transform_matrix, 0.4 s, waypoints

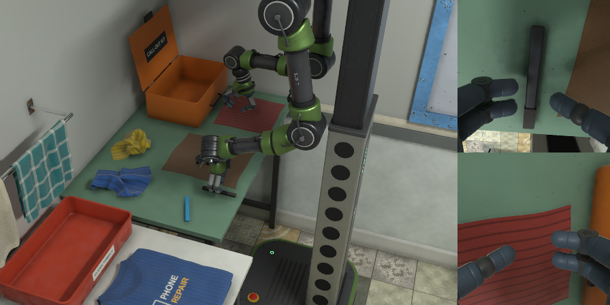R 381 -269 88, 27 0 -96, 96 1 27, 33, tips 0 -26 129, 12 25 131, -12 25 130. L 295 148 26, 0 0 -100, 0 -100 0, 30, tips 0 24 130, 12 -23 130, -12 -23 131. Base. Camera -278 1647 1401, 27 -75 -60, -94 -34 1
right matrix: -0.006 0.962 0.274 0.381 1.000 0.006 0.001 -0.269 0.000 0.274 -0.962 0.088; gripper: 0.033; thumb: 0.000 -0.026 0.129; index: 0.012 0.025 0.131; middle: -0.012 0.025 0.130
left matrix: 1.000 0.000 0.001 0.295 0.000 -1.000 0.001 0.148 0.001 -0.001 -1.000 0.026; gripper: 0.030; thumb: 0.000 0.024 0.130; index: 0.012 -0.023 0.130; middle: -0.012 -0.023 0.131
base: 0.000 0.000 0.000

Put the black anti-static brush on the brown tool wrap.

right matrix: -0.006 0.962 0.274 0.381 1.000 0.005 0.001 -0.270 0.000 0.274 -0.962 0.087; gripper: 0.034
left matrix: 1.000 0.000 0.002 0.295 0.000 -1.000 0.001 0.149 0.002 -0.001 -1.000 -0.002; gripper: 0.028; index: 0.012 -0.022 0.130; middle: -0.012 -0.022 0.131
